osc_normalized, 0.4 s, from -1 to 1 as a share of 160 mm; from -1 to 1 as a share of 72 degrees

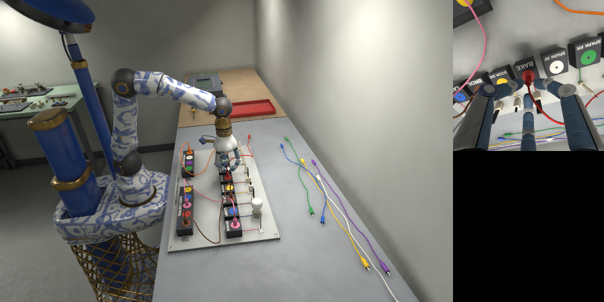R 454 -61 97, 0 -1 -100, 76 65 0, 22, tips 0 -19 147, 16 10 146, -17 9 146. Base. Camera 412 -934 702, 4 85 -52, 99 -9 -7

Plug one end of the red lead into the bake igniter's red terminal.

[-0.015, 0.005, -0.014, 0.000, 0.000, 0.000, 0.87, 0.000, 0.047, 0.000, -0.034, -0.021, 0.001, 0.036, -0.017, 0.001, 0.000, 0.000, 0.000]
